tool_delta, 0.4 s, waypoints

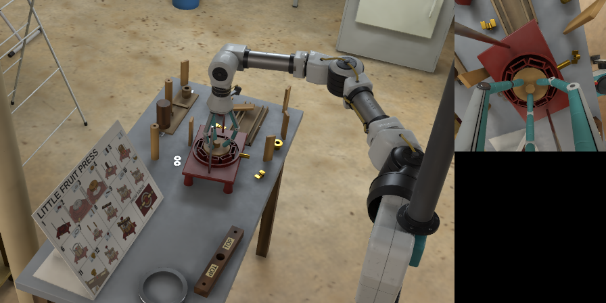R 57 1278 1501, 0 100 0, 32 0 -95, 34, tips 0 -23 199, 20 11 200, -20 11 199. Base. Camera 1378, 5 66 75, 100 -7 0

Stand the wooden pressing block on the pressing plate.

R500501346500500500501t500500500i500500500m500500500 B500500500
